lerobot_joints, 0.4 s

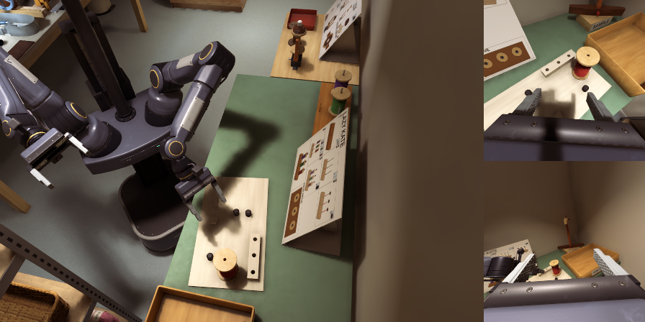R joints 2 -22 -6 135 115 25 42, 432 -220 399, 94 32 -7, 32 -94 -9, 110. L joints 6 51 44 94 79 -60 89, 618 71 158, 67 10 -74, 15 -99 0, 86. Torso joints 494. Camera 1125 -69 1089, -52 28 -81, 54 84 -6
{"right_j1.pos": 1.6, "right_j2.pos": -21.9, "right_j3.pos": -5.5, "right_j4.pos": 134.8, "right_j5.pos": 115.0, "right_j6.pos": 24.9, "right_j7.pos": 42.0, "right_grip.pos": 100, "left_j1.pos": 6.4, "left_j2.pos": 51.1, "left_j3.pos": 43.6, "left_j4.pos": 94.3, "left_j5.pos": 78.7, "left_j6.pos": -60.5, "left_j7.pos": 89.0, "left_grip.pos": 78, "t1.pos": 493.6}

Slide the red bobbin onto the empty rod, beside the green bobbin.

{"right_j1.pos": 1.7, "right_j2.pos": -21.9, "right_j3.pos": -5.6, "right_j4.pos": 135.0, "right_j5.pos": 115.2, "right_j6.pos": 25.2, "right_j7.pos": 41.7, "right_grip.pos": 100, "left_j1.pos": 0.7, "left_j2.pos": 63.4, "left_j3.pos": 43.6, "left_j4.pos": 70.9, "left_j5.pos": 79.9, "left_j6.pos": -57.9, "left_j7.pos": 72.9, "left_grip.pos": 78, "t1.pos": 494.8}
